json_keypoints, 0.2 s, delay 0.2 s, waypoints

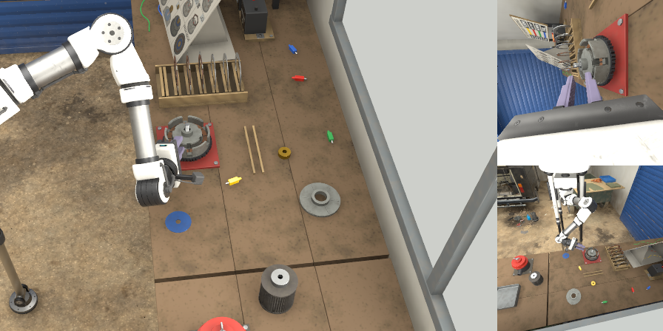R 685 144 907, 22 92 -33, 15 -37 -92, 20. Base. Camera 758 -1023 2274, 6 63 -78, 100 -2 6
{"arm": {"points": [658.6, 33.9, 947.2, 682.0, 151.3, 925.6, 688.1, 136.5, 888.9]}, "base": [0.0, 0.0, 0.000]}

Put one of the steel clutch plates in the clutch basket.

{"arm": {"points": [681.0, 60.7, 966.1, 691.0, 178.4, 937.3, 707.4, 162.2, 904.6]}, "base": [0.0, -0.2, 0.000]}
